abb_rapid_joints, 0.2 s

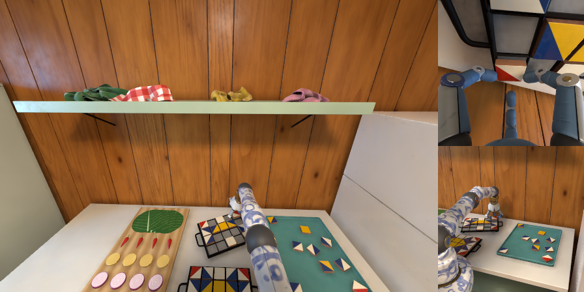R joints -8 76 -17 29 30 55 -93, 809 90 41, 37 18 -91, 1 98 19, 41, tips 0 -34 134, 26 16 134, -18 11 130. Torso joints 503. Base. Camera 34 155 768, 93 3 -35, 4 -100 0
MoveAbsJ [-8.1,76.0,-17.2,28.6,29.7,55.2,-92.5], vmax, fine, tool0;
g_MoveTo 40.8;
Set_thumb [0.0,-33.8,134.0];
Set_index [25.7,15.8,134.0];
Set_middle [-18.3,10.9,129.7];
Set_torso [503.1];
Set_base [0.0,0.0,0.0];

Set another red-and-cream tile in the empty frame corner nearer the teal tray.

MoveAbsJ [-8.0,76.4,-17.0,28.5,29.7,54.7,-92.8], vmax, fine, tool0;
g_MoveTo 25.7;
Set_thumb [0.0,-27.6,131.6];
Set_index [19.6,6.9,129.9];
Set_middle [-18.5,10.7,130.1];
Set_base [0.0,0.1,0.0];
